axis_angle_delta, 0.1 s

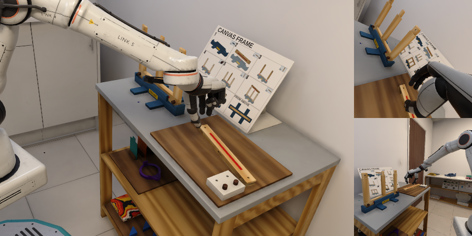R 578 -396 105, 23 -12 -97, 95 23 20, 44, tips 21 34 176, 33 100 178, 9 100 178, -14 57 94, -30 56 85. Base. Camera -251 -862 671, 70 48 -52, 61 -79 10

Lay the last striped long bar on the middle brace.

position: -0.7 -5.1 -1.3; rotation: 0.29 0.37 -0.89 15.0; gripper: 4.5; thumb: 0.0 0.0 0.0; ring: 0.0 0.0 -0.1; little: 0.0 0.0 0.0
